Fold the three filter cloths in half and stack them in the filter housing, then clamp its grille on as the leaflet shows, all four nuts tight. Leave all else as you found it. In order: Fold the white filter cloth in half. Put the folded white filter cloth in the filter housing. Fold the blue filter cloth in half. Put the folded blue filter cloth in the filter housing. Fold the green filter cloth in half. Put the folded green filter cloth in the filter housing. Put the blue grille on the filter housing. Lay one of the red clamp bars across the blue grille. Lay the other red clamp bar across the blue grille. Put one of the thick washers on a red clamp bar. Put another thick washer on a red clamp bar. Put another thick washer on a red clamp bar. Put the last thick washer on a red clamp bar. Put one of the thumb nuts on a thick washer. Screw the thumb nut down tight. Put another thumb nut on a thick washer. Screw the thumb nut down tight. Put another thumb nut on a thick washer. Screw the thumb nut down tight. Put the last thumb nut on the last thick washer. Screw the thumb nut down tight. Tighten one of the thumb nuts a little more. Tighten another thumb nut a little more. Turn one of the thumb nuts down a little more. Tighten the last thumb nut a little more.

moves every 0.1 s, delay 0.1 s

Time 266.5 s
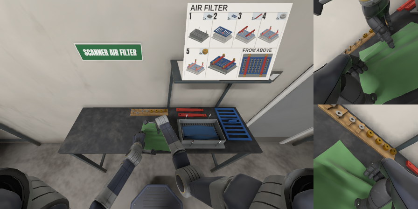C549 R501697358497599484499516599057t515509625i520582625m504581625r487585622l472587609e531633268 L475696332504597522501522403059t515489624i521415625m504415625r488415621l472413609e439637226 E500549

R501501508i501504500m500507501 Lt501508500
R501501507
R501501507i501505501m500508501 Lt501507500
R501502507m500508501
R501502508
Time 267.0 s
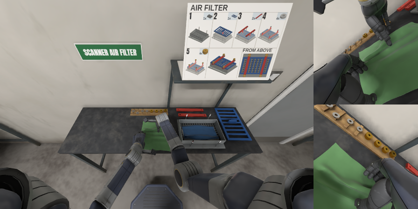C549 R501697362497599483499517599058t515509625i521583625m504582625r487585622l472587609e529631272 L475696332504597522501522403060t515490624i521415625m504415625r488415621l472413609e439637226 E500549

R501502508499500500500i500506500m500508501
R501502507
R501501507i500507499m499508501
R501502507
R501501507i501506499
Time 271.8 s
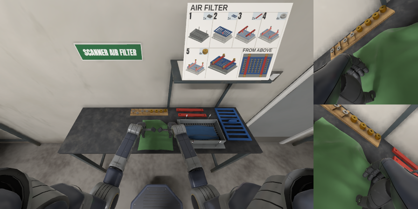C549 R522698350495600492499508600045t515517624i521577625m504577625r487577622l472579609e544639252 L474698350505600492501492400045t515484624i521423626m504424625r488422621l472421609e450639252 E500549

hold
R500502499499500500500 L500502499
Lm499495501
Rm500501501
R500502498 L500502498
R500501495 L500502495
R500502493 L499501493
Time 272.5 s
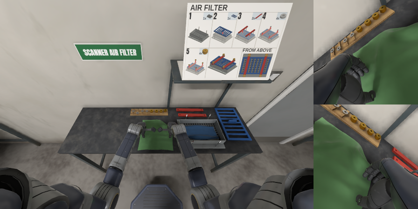C549 R522698349495600492499508600045t515517624i521577625m504578626r487577622l472579609e544639252 L474698349505600492501492400046t515484624i521423626m503423625r488422621l472421609e450639252 E500549

R500502491 L499502492m500496502
R500502490 L500502492
R500503490 L500502490m500500501
R500503491m500495499 L499503490m501502500
R500503490m500494499 L499503490m501506499
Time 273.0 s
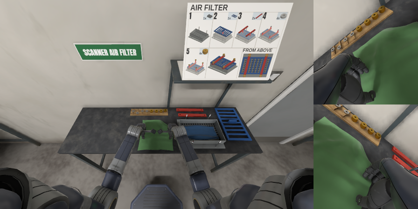C549 R522697346495600492499508600047t515517624i521577625m504581626r487577622l472579609e546639249 L474697346505600493501493400049t515484624i521423626m504415627r488422621l472421609e449640249 E500549

R500503490m500493499 L500503489m500508499
R500502490 L500503489m500509499
R500502490 L500502490m500508499
R500502492 L500502491m500508499
R500502492 L500502492
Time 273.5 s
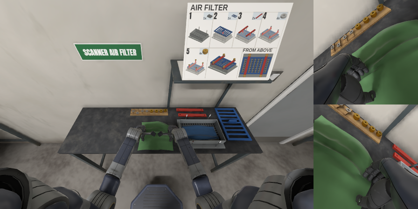C549 R522698343495600492499508600044t515517624i521577625m504576625r487577622l472579609e548640246 L474698342505600492501492400046t515484624i521423626m504423625r488422621l472421609e448640246 E500549

R500502491 L500501492
R500502491 L500501492
L500502494m500502500
hold
Lm500501500
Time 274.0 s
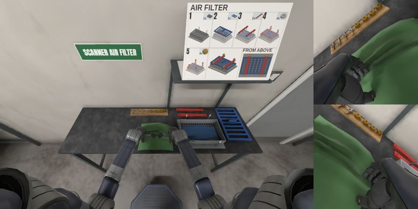C549 R522698340495600492499508600045t515517624i521577625m504576625r487577622l472579609e550640244 L474698340505600492501492400045t515484624i521423626m504425625r488422621l472421609e447640243 E500549

hold
Rt500505500i500495500m500494500r500495500l500496500 L501501498t500495500i500505500m500506500r500506500l500507500
R498500498500500499500m500495500 L501499498m500505500r500510500
R498499500t500505500i500495500m500500501r500495500l500495500 L501498499500500501500t500495500i500505500r500505500l501506500
R498499502501500500500t500504500i500495500m500503500r500495500l500495500 L501498502502500501500t500496500i500506500m500504500r500504500l501504500
R499499504503500500500t500504500i500495500l500495500 L501498504503500500500t500496500m500503500
R499499504503500499500t500501500i500499500m500499500r500496500l500496500 L500499504503500500500t500496500
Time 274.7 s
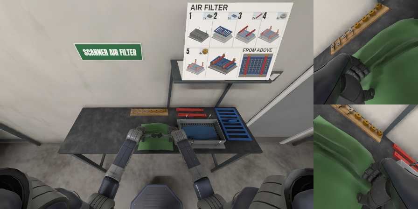C549 R522698341495600492499508600035t515522624i521571626m504574625r487571622l472573609e550640244 L474697340504600493501493400033t515478624i521430626m504430625r488430621l473428609e447640243 E500549

R499499504503500499500t500504499i500498499m500496500r500497500l500497500 L500499505503500501500t500495499i500503499r500506500l500506500
R500499504503500500500t500502500i500499500m500495500r500500499l501500500 L500500505503500501500t501490498i500506499m500503500r500506500l500506500
R500500504503500500500m500495500r500501500 L500500504503500500500t501487497i500508498m500504499r500505500l500505500
R500501502t500499500i500501500m500499500r500499500l500499500 L500500502t499502501i500498501m500500501r500496500l500496500
R500501500t500507498i500496499m500498499r500496500l500496500 L500501499t499507502m500498501
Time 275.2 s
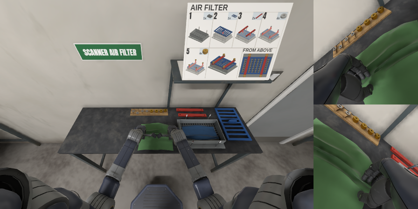C549 R522698344497600498499502600027t515526624i521567625m504570625r487568621l473570609e549640244 L474697344504600498501498400013t516465622i521439624m504435625r488437621l473436609e447640244 E500549

R500501499t500501500i500499500m500498500r500501500l500501500 L500501499
Rr500502500l500502500 Li500498500m500499500
Rt500500501m500500501r500498500l500498500
Rt500507498i500496499m500498499r500495500l500495500
Rt501509498i500495499
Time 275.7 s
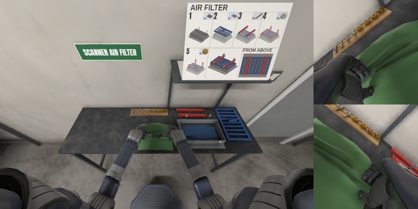C549 R522698344496600498499502600024t515528624i521566625m504569625r487567622l472569609e550640244 L474698344504600498501498400025t515473625i521433625m504433626r488432622l473430609e447640244 E500549

Rt500505499i500497499l500497500 L500501499
R500501499t500499500r500499500 L500502499
Rt499497501i500501501m500500501r500499500 L500503499
Rt500496501i500502501
R500501499t500497501 L500503498
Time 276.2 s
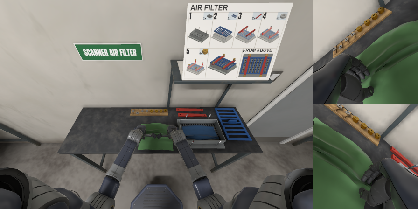C549 R522698344496600498499501600016t515533623i521563624m504567624r487562621l472563609e550640244 L474698344504600499501499400025t515474625i521433625m504434625r488432622l473430609e447640244 E500549

Rr500499500l500499500 Lm500498501
hold
Li500499500
R500502499
hold
Rt500499500 Lt500500499m500497501
R500501499t500498500i500501500r500501500l500501500 Lt500507499i500492500m500490501r500494500l500494500
R500500499t500494501i500505501m500504501r500506501l500506500 L500502498t500512499i500487500m499485501r500491500l500491500
R500499499t500490501i500510501m500509501r500513500l499513500 L500501499499500500500t500509500i500486500m499484501r500492500l500492500
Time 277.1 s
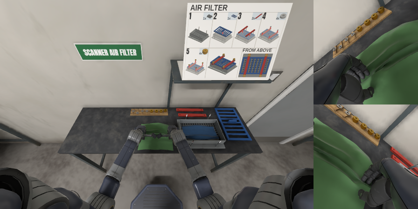C549 R522698344497600499499501600022t515528624i521565625m504567625r487563622l472564609e549640245 L474699344504600499501499400036t515480624i521428625m504429624r488427622l473425609e447640244 E500549

R500499499t500489500i500511500m500510500r500513500l499514500 L499500500i500488500m500486501
R500498500i500510499m500509500r500510500l501510500 L499499500t500500501m500489501
R500497500m500507500r500505500 L499498500499500500500i500498500
R500497500499500500500t500498500i500501500m500502500 L500498499i500504500m500496501
R500498499498500500500 L500498499498500500500i500506501m500500501
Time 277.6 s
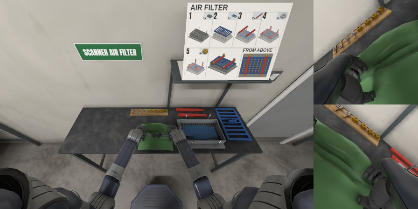C549 R522698344497600498499502600045t515518624i521578625m504578625r487577622l473579610e549640244 L474698344503600498501498400052t515484625i521417625m504415625r488423622l473421609e447640244 E500549

R500498500497500501500m500498500 L500499499497500499500m500502501
R501499500497500501500 L500499499497500499500m500505500
R501499501497500501500 L500500499497500499500i500501500m500506500
R500499500497500501500 L500500499497500499500m500506500
R500500500497500501500 L499500498497500500500m500506500
